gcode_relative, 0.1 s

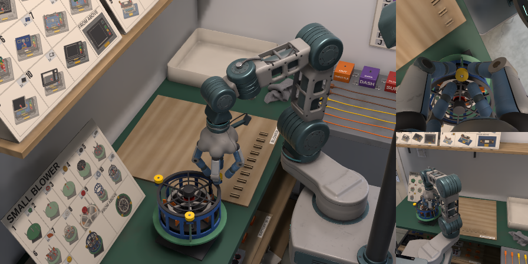R 386 105 1049, 0 0 -100, -21 98 0, 36, tips 0 -27 158, 27 0 158, 0 28 158, -27 0 158. Base. Camera -26 1258 2218, 29 -71 -64, -93 -36 -2

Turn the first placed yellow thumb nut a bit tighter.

G91 G1 X0.6 Y0.0 Z-2.0 A0.0 B0.0 C2.0 S36.0
